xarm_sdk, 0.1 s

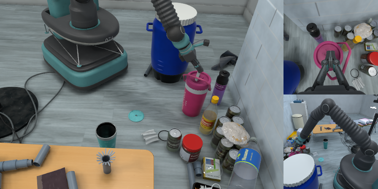R 758 195 303, 46 40 -79, 66 -75 0, 0. Camera 1256 -694 1015, -52 52 -68, 68 73 3
arm.set_servo_cartesian([758.1, 194.5, 302.7, 179.9, -37.6, 41.5])
arm.set_gripper_position(0)

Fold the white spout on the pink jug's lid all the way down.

arm.set_servo_cartesian([757.5, 199.7, 292.1, 179.9, -37.5, 41.5])
